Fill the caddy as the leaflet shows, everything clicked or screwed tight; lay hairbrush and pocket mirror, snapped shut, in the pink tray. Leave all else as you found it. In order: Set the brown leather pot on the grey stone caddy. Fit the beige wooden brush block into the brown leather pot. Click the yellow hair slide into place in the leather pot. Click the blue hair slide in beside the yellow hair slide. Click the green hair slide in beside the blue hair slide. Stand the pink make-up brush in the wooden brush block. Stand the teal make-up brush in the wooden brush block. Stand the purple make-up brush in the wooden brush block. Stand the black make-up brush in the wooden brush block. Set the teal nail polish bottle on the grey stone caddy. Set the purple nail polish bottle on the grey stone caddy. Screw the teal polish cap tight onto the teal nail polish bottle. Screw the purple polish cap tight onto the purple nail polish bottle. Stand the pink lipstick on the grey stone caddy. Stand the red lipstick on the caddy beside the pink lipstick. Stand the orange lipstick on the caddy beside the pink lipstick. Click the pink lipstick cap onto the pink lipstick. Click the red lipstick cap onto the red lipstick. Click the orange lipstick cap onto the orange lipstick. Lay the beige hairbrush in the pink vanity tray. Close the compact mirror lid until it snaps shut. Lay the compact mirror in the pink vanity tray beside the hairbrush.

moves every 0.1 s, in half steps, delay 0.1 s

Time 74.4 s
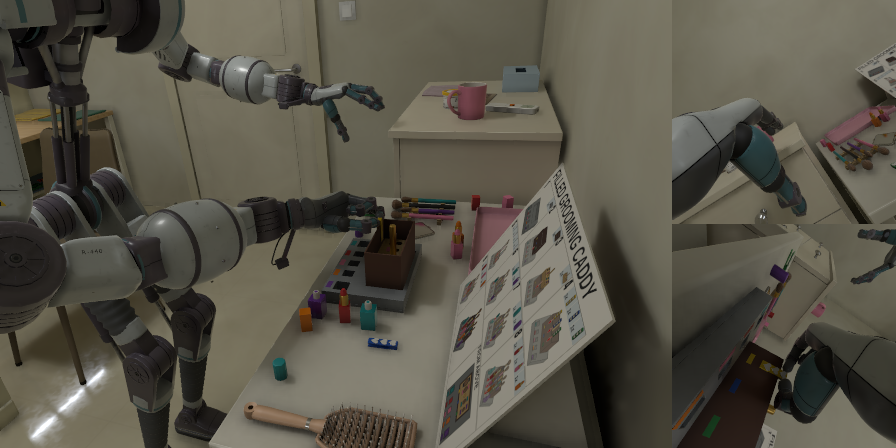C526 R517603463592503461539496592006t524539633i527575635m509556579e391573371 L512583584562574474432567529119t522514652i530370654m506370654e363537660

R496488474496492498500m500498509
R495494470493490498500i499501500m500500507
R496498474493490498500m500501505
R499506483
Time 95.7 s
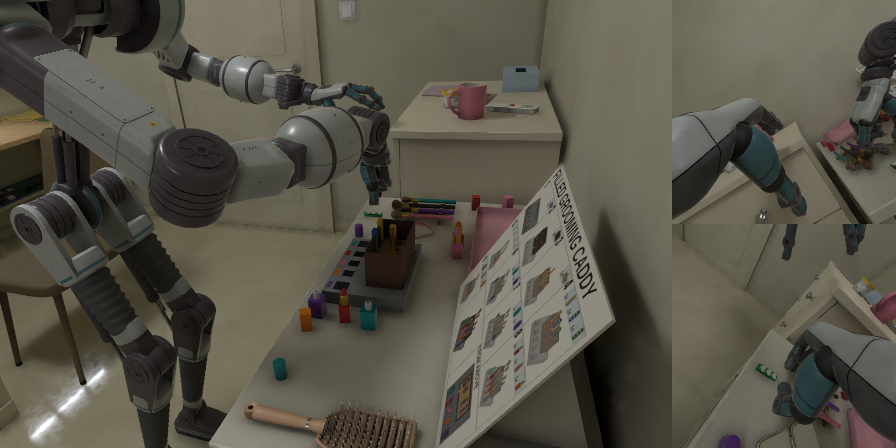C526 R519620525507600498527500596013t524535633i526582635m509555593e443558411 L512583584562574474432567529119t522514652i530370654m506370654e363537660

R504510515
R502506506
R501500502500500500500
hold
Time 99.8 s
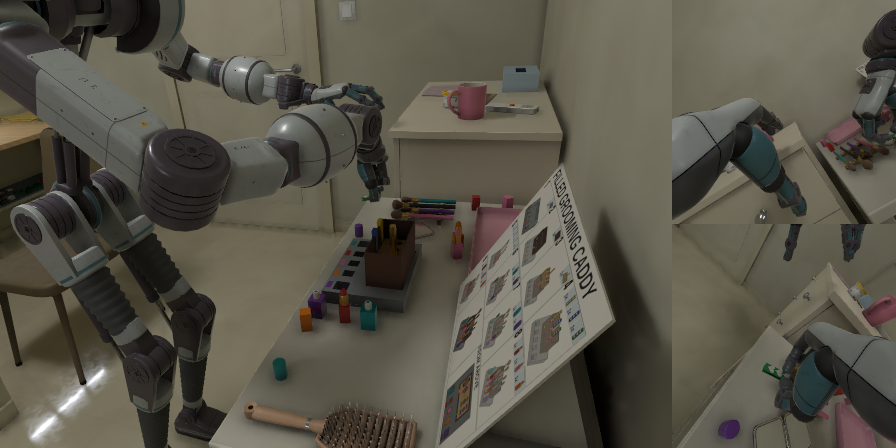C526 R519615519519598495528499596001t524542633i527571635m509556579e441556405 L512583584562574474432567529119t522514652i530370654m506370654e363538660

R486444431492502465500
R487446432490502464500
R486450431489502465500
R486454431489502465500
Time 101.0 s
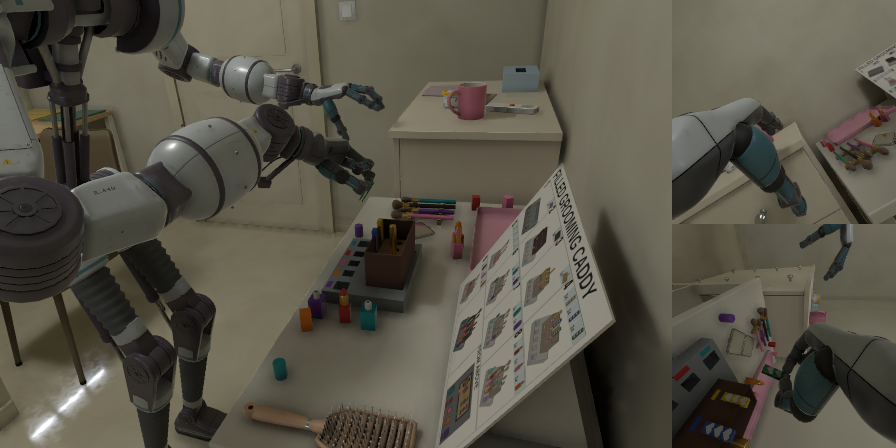C526 R513589474580555476531497595001t524542633i527571635m509556579e406558366 L512583584562574474432567529119t522514652i530370654m506370654e363538660

R489506428489502462500e404536476
R490508430489502462500e401538485
R490510432490504464500e401542495
R491508434490504464500
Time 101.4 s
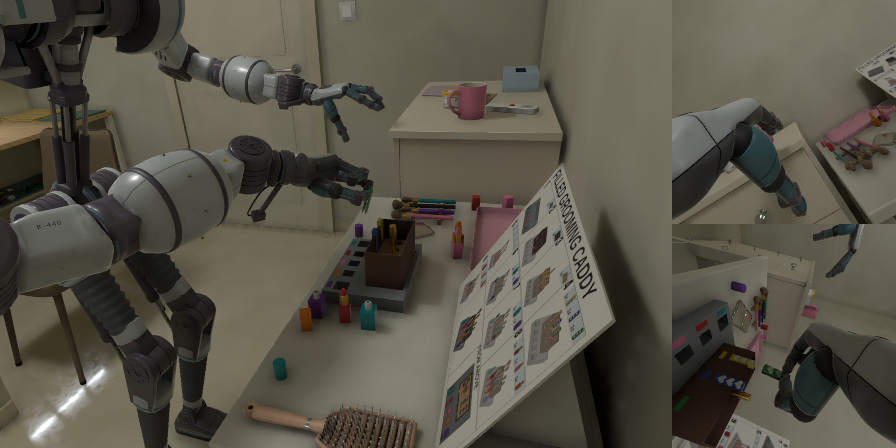C526 R512588460591531472531496595001t524542633i527571635m509556579e388563361 L512583584562574474432567529119t522514652i530370654m506370654e363538660

R492510441491502468500
R493510446491502471500
R496512451494502474500
R495520460493502477500
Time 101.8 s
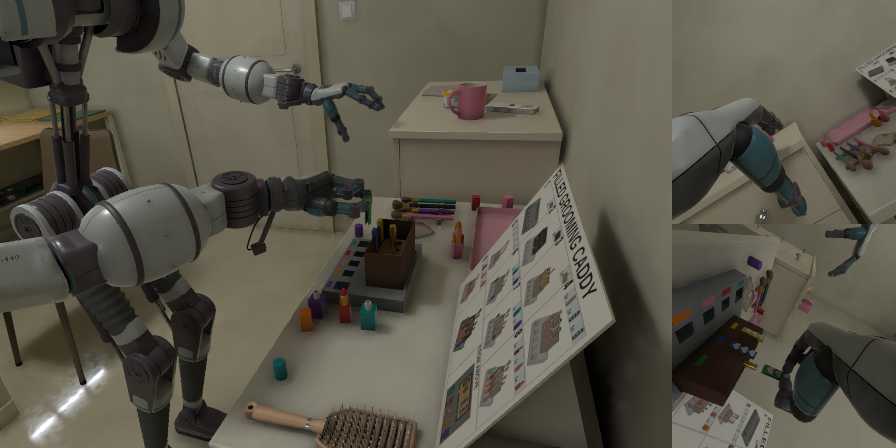C526 R510588447595510469532494595001t524542633i527571635m509556579e370571362 L512583584562574474432567529119t522514652i530370654m506370654e363538660

R496528474496502485500
R498534486496502493500
R500526494e479526525
R500516497e490514513
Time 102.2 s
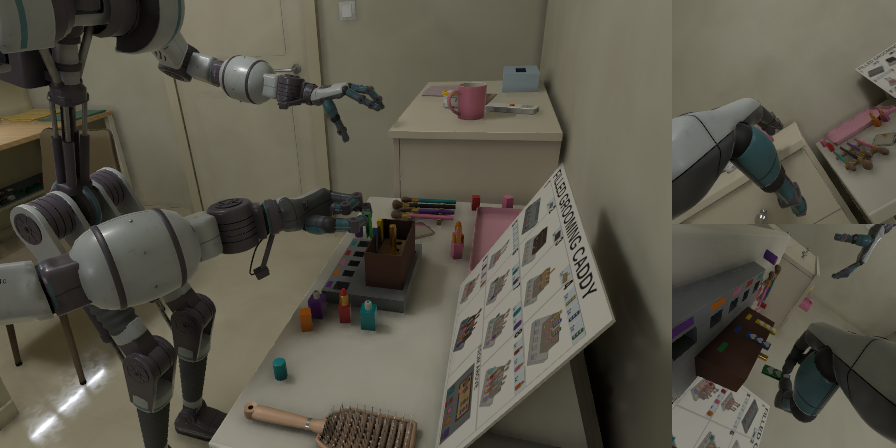C526 R510593443595500468532494595001t524542633i527571635m509556579e358580369 L512583584562574474432567529119t522514652i530370654m506370654e363538660

Re497504505
hold
Rt501505499i501494497
hold
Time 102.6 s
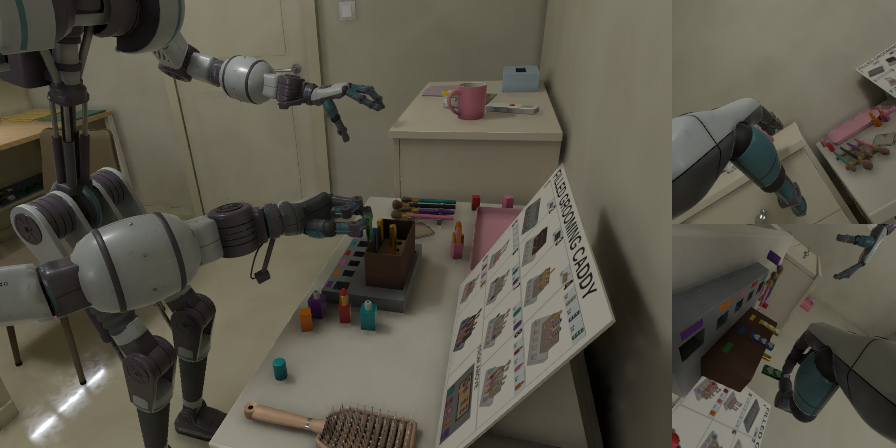C526 R510594442595500468532494595001t524542633i527571635m509556579e356582371 L512583584562574474432567529119t522514652i530370654m506370654e363538660

hold
R501500502503502503500
R501500502506506508500
R501500502508506509500
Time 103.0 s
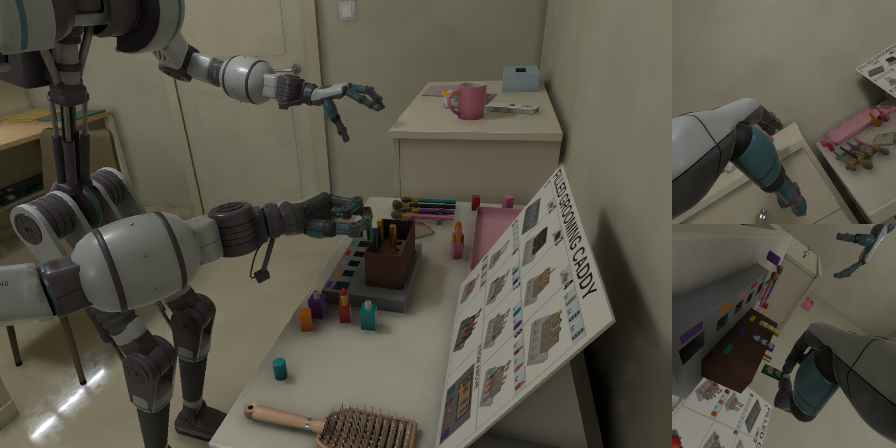C526 R510594443594502467533493594001t524542633i527571635m509556579e357582371 L512583584562574474432567529119t522514652i530370654m506370654e363538660

R500500500505506509500
hold
hold
R498502501501500502500
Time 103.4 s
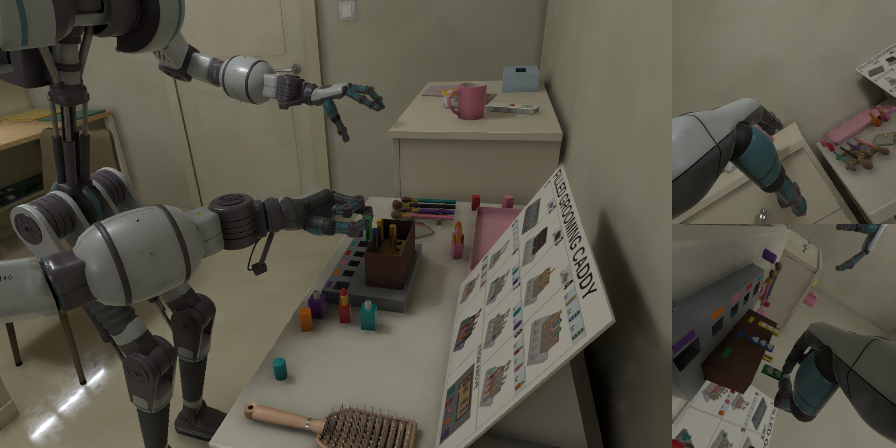C526 R510594442593507464537492593001t524542633i527571635m509556579e360579368 L512583584562574474432567529119t522514652i530370654m506370654e363538660

R500500500
hold
hold
R500502500498502501500
R500504500500504503500
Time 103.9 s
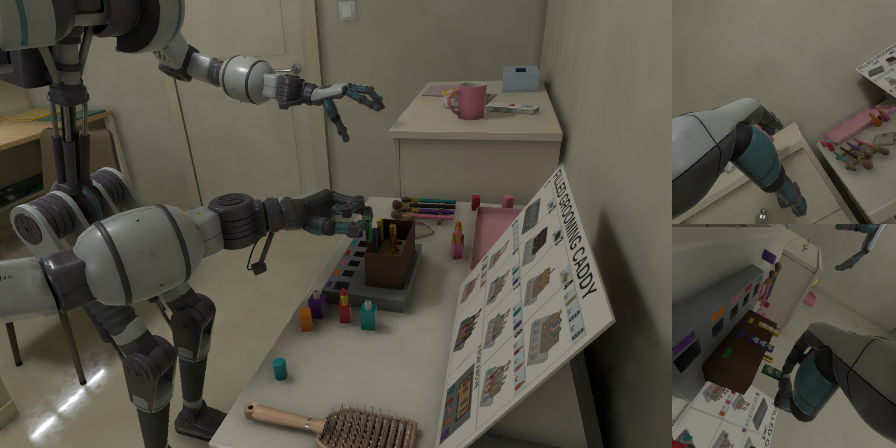C526 R510594443593508464537492593001t524542633i527571635m509556579e360579368 L512583584562574474432567529119t522514652i530370654m506370654e363538660

R500504500500504503500
hold
R500504500
R500506500
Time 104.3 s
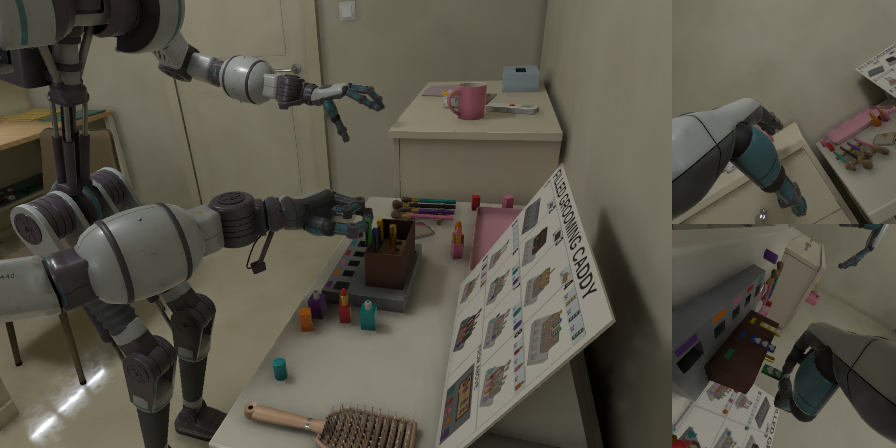C526 R510595442592509462539493592001t524542633i527571635m509556579e361579368 L512583584562574474432567529119t522514652i530370654m506370654e363538660

R500508500
R500508500
R500510500
R500508500
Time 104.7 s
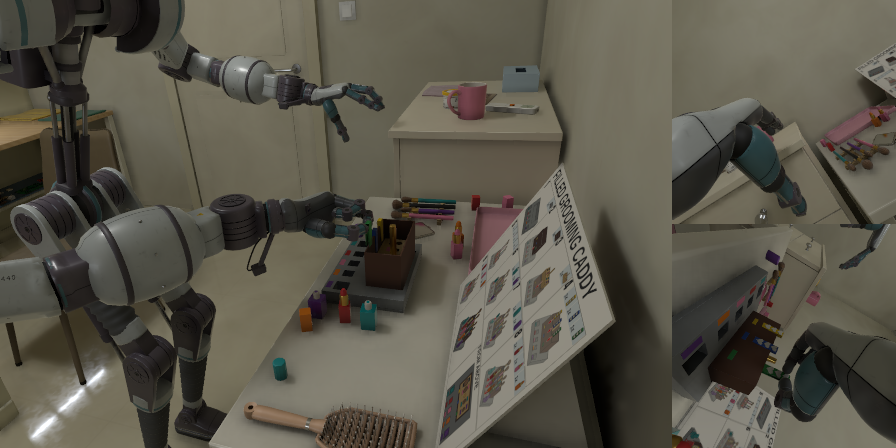C526 R510597442592509462539493592001t524542633i527571635m509556579e361579369 L512583584562574474432567529119t522514652i530370654m506370654e363538660

hold
R500502500
hold
hold
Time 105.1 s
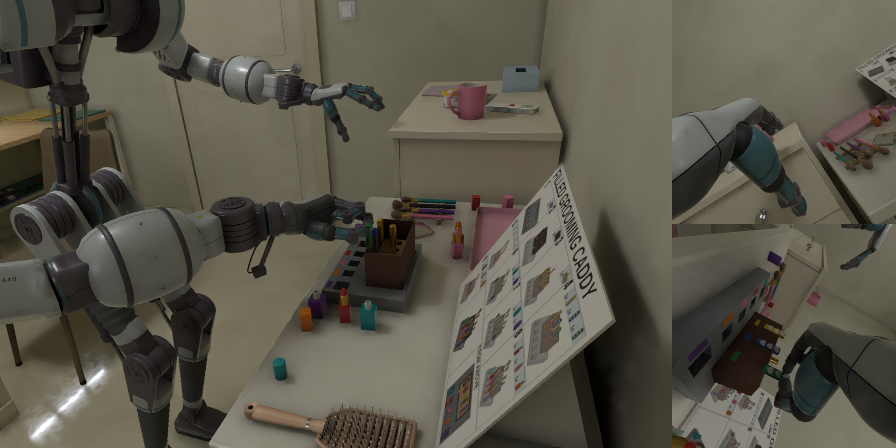C526 R510598442592509462539493592001t525542634i527571635m509556579e360580369 L512583584562574474432567529119t522514652i530370654m506370654e363538660

R500510500e501502502
R500518500
R500520500
R500516500
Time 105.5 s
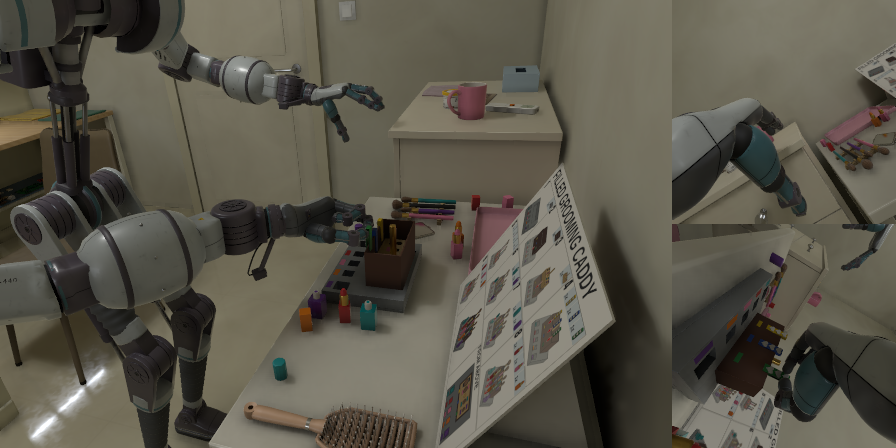C526 R510600442592509462539493592001t525542634i527571635m509556579e360581370 L512583584562574474432567529119t522514652i530370654m506370654e363538660

R500510500
hold
hold
hold
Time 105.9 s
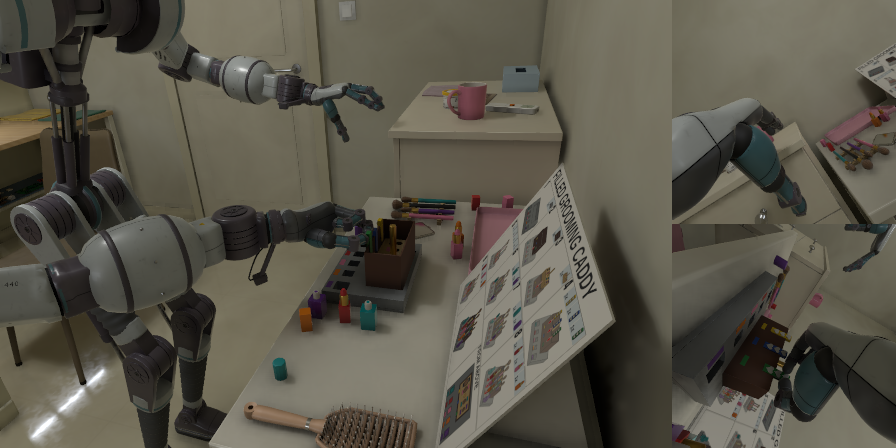C526 R510602442592509462539493592001t525542634i527571635m509556579e359582371 L512583584562574474432567529119t522514652i530370654m506370654e363538660

Rt500503499i500497499
Rt500501500i500499500
Rt500499500i500501500
hold
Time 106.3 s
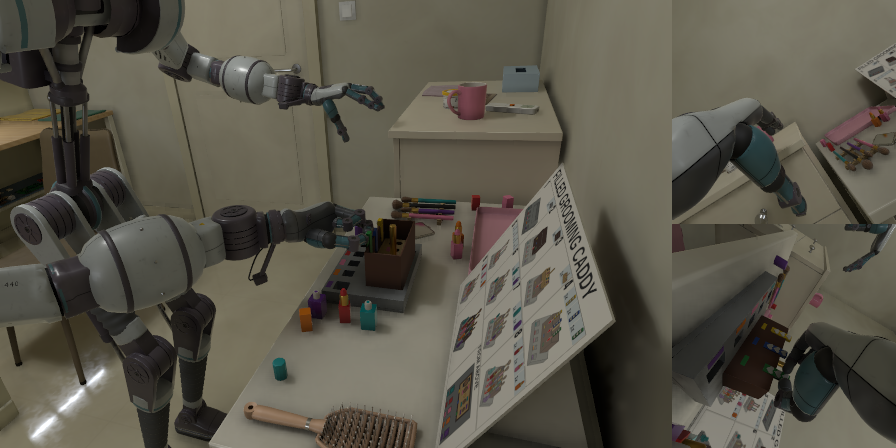C526 R510602442592509462539493592002t525541634i527571635m509556579e359582371 L512583584562574474432567529119t522514652i530370654m506370654e363538660

Rt500499500i500501500
R500498500t500498500i500502500
R499492496500500497500t500495500i499505500m500500501
R499486490499498496500t500494500i499508500m500499506
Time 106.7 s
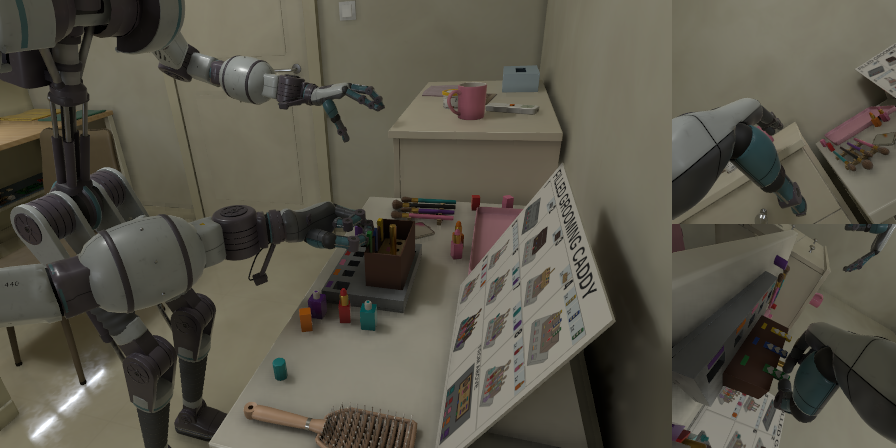C526 R510602442592509462539493592004t524540634i527573635m509556579e359582371 L512583584562574474432567529119t522514652i530370654m506370654e363538660

R499488483501494492500t500497499m500500507
R498494476500492487500m500500507
R496504477498492488500m500500507e450534537
R498506479498494491500m500499506e456534540
